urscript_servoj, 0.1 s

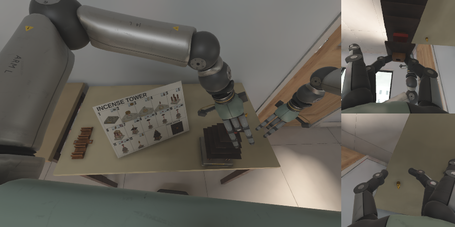R joints 96 57 -124 76 -62 10 -17, 544 -490 112, 0 0 -100, -61 80 0, 46, tips 0 -33 145, 23 102 129, 0 31 147, -23 103 129. L joints 103 7 -98 107 -48 3 19, 412 -206 314, 1 -55 -84, 100 7 -3, 22, tips 0 22 144, 23 -88 141, 0 -18 146, -23 -87 141. Torso joints 806. Base. Camera 127 4 741, 57 5 -82, 9 -100 0
servoj([1.6804, 0.9936, -2.1663, 1.3236, -1.0870, 0.1753, -0.2954]) # right
rq_move(162) # right
set_thumb([0.000, -0.033, 0.145]) # right
set_index([0.023, 0.102, 0.129]) # right
set_middle([0.000, 0.031, 0.147]) # right
set_ring([-0.023, 0.103, 0.129]) # right
servoj([1.7990, 0.1229, -1.7040, 1.8711, -0.8338, 0.0454, 0.3244]) # left
rq_move(210) # left
set_thumb([0.000, 0.022, 0.144]) # left
set_index([0.023, -0.088, 0.141]) # left
set_middle([0.000, -0.018, 0.146]) # left
set_ring([-0.023, -0.087, 0.141]) # left
set_torso([0.806])
set_base([0.000, 0.000, 0.0000])

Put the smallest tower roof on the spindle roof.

rq_move(161) # right
set_index([0.023, 0.102, 0.130]) # right
set_middle([0.000, 0.032, 0.146]) # right
set_ring([-0.023, 0.102, 0.130]) # right
servoj([1.7958, 0.1240, -1.7065, 1.8725, -0.8324, 0.0417, 0.3225]) # left
rq_move(240) # left
set_thumb([0.000, 0.008, 0.140]) # left
set_index([0.023, -0.090, 0.139]) # left
set_middle([0.000, 0.002, 0.137]) # left
set_ring([-0.023, -0.090, 0.139]) # left
